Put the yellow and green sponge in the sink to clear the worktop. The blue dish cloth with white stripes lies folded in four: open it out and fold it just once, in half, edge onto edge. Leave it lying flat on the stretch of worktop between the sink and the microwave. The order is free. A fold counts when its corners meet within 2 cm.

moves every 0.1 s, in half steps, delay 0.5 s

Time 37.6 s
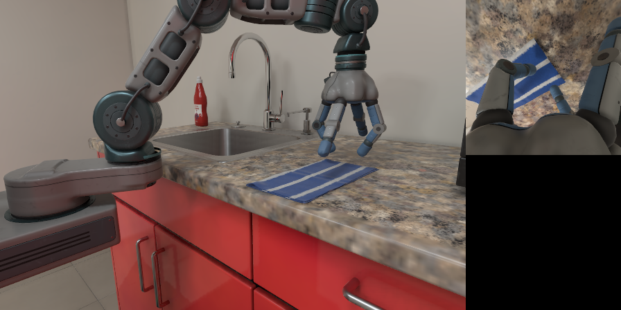C512 R561530409500600500580500441041t500471657i624500638m500531658r376500638e489458405

R490498475500464500500t500509496i497500503m500486493r504500503
R490498475500464500500t500501500i500500499m500497499r501500500
R490500477500464500500t500504499i498500502m500494497r503500502
R490498477500464500500t500496502i501500499m500505503r498500498
R490498475500464502500t500503498i499500501m500495498r501500501
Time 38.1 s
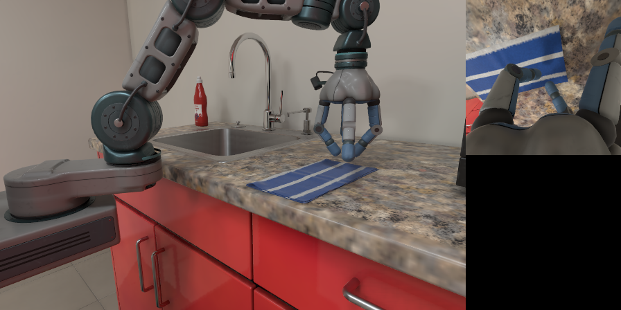C512 R558530402500600500596500471016t500482657i624500638m500517657r376500638e487456401

R490500475500464500500t500499501i501500499m500503502r498500499
R490500477500464500500t500504499i498500501m500495498r502500502
R490498477500464500500t500507497i495500505m500491495r507500505
R492498475500464500500t500496502i502500498m500507503r498500498
R490498475500464500500m500510505
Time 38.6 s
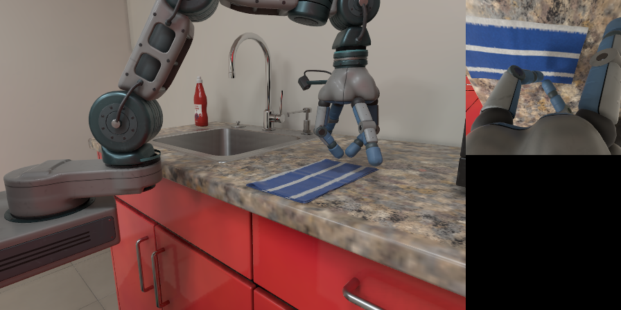C512 R556529396500600500600500505005t500486655i622500640m500510654r378500639e484454397

R488498478500464500500r495500496
R490498477500464500500
R492500477498466500500
R493498479498470500500
R494498487500478500500
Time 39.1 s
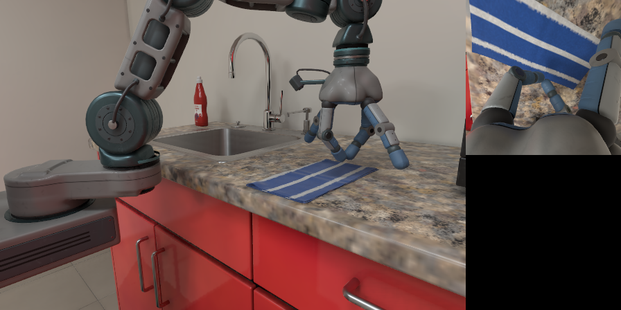C512 R554529389500600500592500538003t500488655i621500641m500509654r380500641e482453393

R495500491500486502500
hold
hold
hold
R500510500
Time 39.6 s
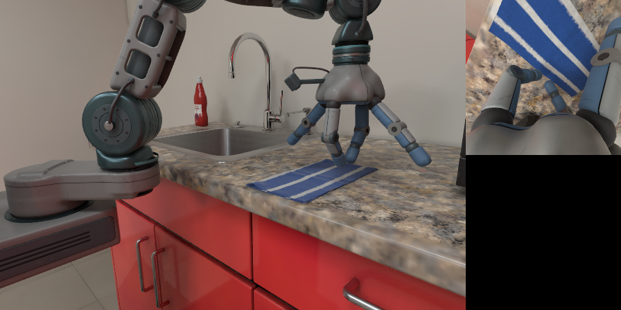C512 R551529383500600500576500564013t500484657i624500638m500516657r376500638e480452389

R500522500
R500532500
R500536500
R502530500
R500520500
R500510500
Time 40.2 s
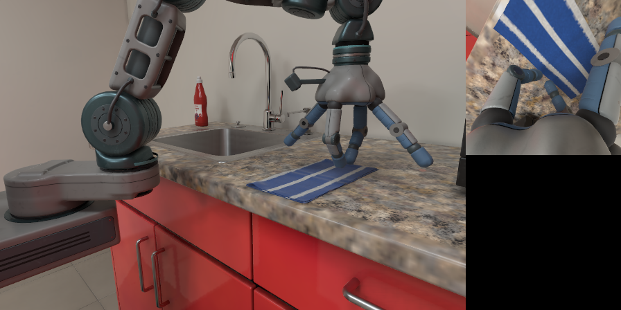C512 R551530382500600500574500568013t500484657i624500638m500516657r376500638e480452388

hold
hold
Rt500504500m500496500
hold
R500504500500500500500t500504501m500496501
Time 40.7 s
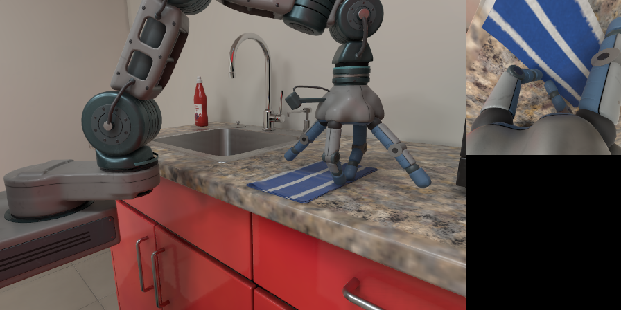C512 R551537382499600500574501568013t500484657i624500638m500516657r376500638e482453388

Rt500504501m500496501
Rt500504501m500496501
Rt500505500m500495500
Rt500506500m500495500
Rt500505497m500494497
Rt500511493i498500502m500484491r504500504
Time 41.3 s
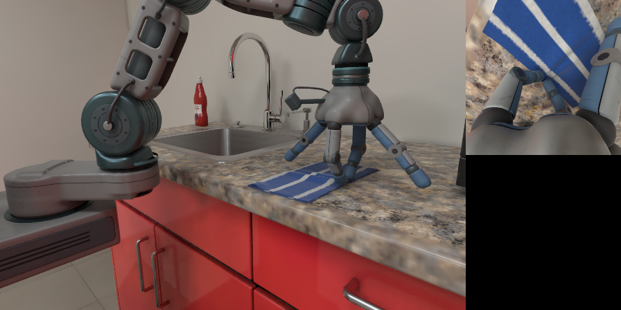C512 R551537382500600500574500568004t500488657i624500638m500511657r376500638e482453388

Rt500517490i494500505m500476485r507500506
Rt500519489i493500506m500474483
Ri493500506r507500505
Ri493500505r507500505
Ri493500505r507500505
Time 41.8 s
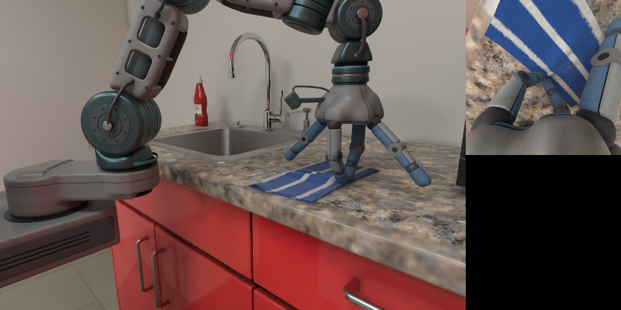C512 R551537382500600500574500568000t500492659i624500638m500509659r376500638e482452388

Ri493500505r507500505
R498500500i493500505r507500505
R496492503i493500505r507500504
R493476505i496500502r507500504
R490458512i499500500
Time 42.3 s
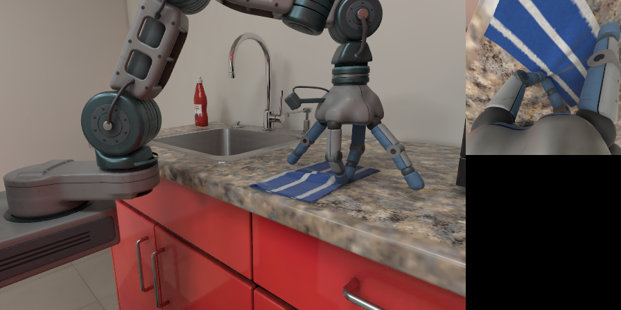C512 R551537382500600500574500568000t500492659i615500646m500508658r386500646e482452388

R485448519i501500499r505500503
R478448526i497500501r504500502
R476458528i495500503
R479472521
R488484512i496500502r501500500
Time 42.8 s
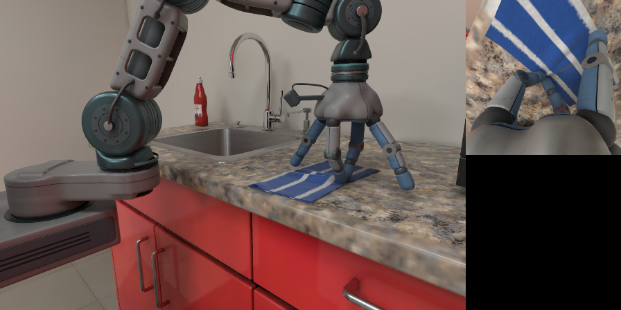C512 R550535383500600500574500568000t500492658i605500653m500508658r396500653e481452389

Ri498500501r501500500
R500500502
Ri499500500
hold
Ri499500500
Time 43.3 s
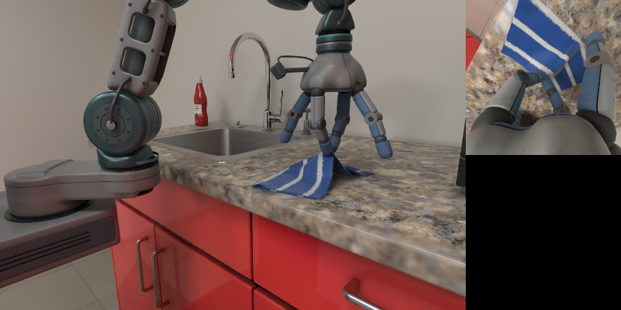C512 R545523389500600500574500568000t500492658i602500654m500508658r401500656e474449391

R502504498i498500501
R507512493
R514524484
R522536474
R527542467
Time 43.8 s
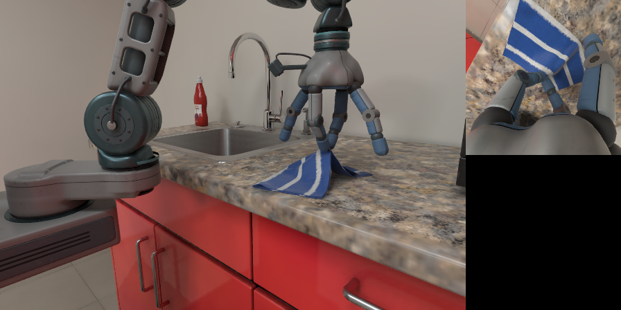C512 R545523389500600500574500568000t500492658i599500655m500508658r402500656e473448392

R531544465
R531538465
R531528465
R528516469
R519508479
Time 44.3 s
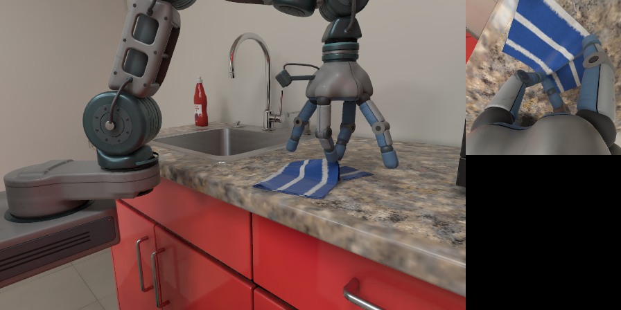C512 R548529385499600500574501568000t500492658i597500656m500508658r402500656e477450390

R510504488
hold
hold
hold
R500496500i501500499m500475484
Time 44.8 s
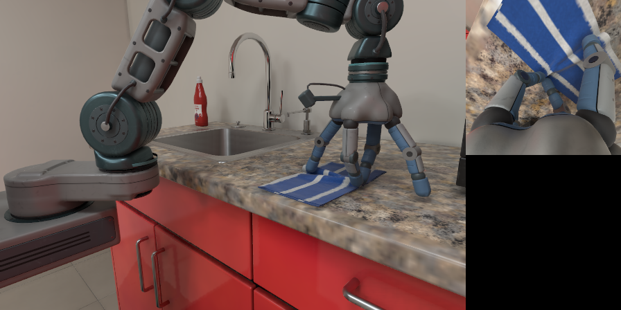C512 R556536377499600500574501568000t500492658i597500656m500508658r402500656e486455386

R500492500t500512493i509500495m500483489r492500496
R498486498t500500497i518500490m500497496r482500489
R493484497t500493499i523500485m500506499r480500487
R486486490t500493499i519500486m500507499r482500487
R477492483t500494501i509500492m500508501r488500491
R472498478i505500495m500504501r494500496
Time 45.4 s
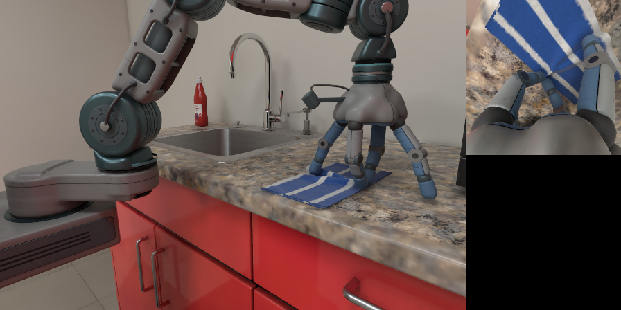C512 R557536376500600500574500568000t500492658i597500656m500508658r402500656e487456385

R472502478t500499500m500501500r497500498
R479502483
R488500490t500501500
R493500495
hold
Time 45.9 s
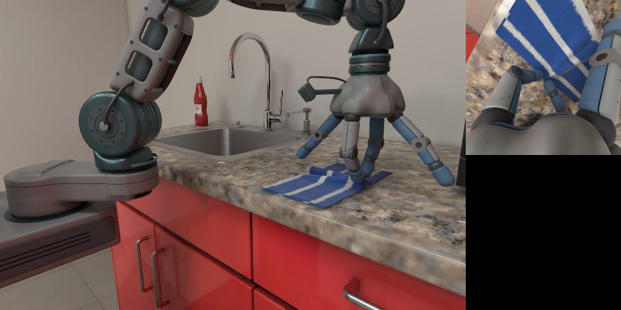C512 R554533374500600500574500568011t500485657i622500640m500515657r379500640e484454384

R500500500
hold
R500502500
R498504498
R495508497
